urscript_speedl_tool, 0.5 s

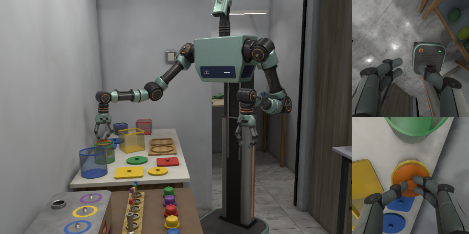R -424 429 1672, -6 100 -1, -94 -6 -34, 9, tips 0 -13 143, 12 13 145, -12 14 146. L 330 411 1419, 0 100 0, -75 0 66, 31, tips 0 24 146, 12 -23 147, -12 -23 147. Base. Camera 1323, -1 19 98, 100 3 0

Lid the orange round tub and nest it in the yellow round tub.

speedl(in_tool([0.001, -0.002, 0.042, 0.00, 0.00, 0.00]), a=5) # right
rq_move(255) # right
set_thumb([0.000, 0.000, 0.000]) # right
set_index([0.000, 0.000, 0.000]) # right
set_middle([0.000, 0.000, 0.000]) # right
speedl(in_tool([0.000, -0.001, 0.000, 0.00, 0.00, 0.00]), a=5) # left
rq_move(193) # left
set_thumb([0.000, 0.000, 0.000]) # left
set_index([0.000, 0.000, 0.000]) # left
set_middle([0.000, 0.000, 0.000]) # left
set_base([0.000, 0.000, 0.000])
